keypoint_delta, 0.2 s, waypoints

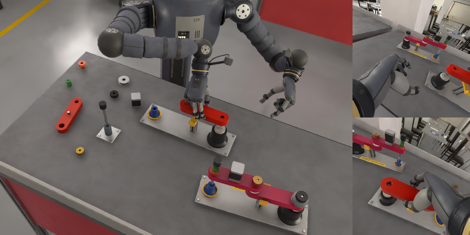R 148 929 815, 26 96 -13, -42 0 -91, 41, tips 16 19 124, 24 75 125, 7 75 125, -10 43 56, -22 42 51. L 396 935 848, -71 65 -27, -35 0 94, 40, tips 15 -9 124, 15 -84 126, 6 -43 74, -10 -40 66, -21 -39 59. Base. Camera 1077, 4 77 64, 100 -5 0

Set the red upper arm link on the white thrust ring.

R500504500494500486507500513t505541484i497477494m499479493r500499500l501499501 L500500500498500505501500496t500500500i500500500m500500499r500500500l500499500 B500500500
